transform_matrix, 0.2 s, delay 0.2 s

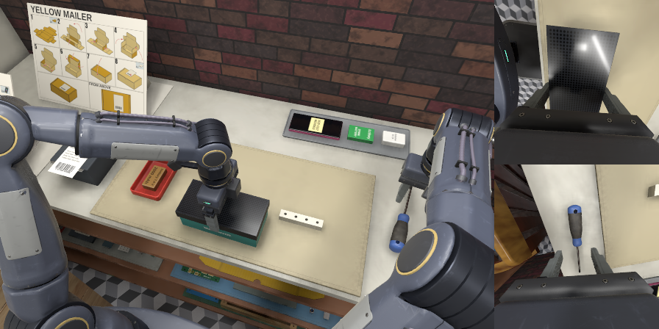R 558 -364 893, -1 0 -100, 9 100 0, 55. L 409 39 872, 0 0 -100, 100 4 0, 96. Base. Camera 69 -184 1542, 56 25 -79, 37 -93 -4
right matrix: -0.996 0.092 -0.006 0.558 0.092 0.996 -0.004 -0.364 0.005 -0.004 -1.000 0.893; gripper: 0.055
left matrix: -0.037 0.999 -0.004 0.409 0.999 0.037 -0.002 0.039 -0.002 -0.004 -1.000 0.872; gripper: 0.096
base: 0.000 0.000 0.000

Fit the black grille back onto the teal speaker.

right matrix: -0.996 0.091 -0.006 0.558 0.092 0.996 -0.004 -0.364 0.005 -0.005 -1.000 0.893
left matrix: -0.037 0.999 -0.003 0.409 0.999 0.037 -0.002 0.039 -0.002 -0.003 -1.000 0.870; gripper: 0.086
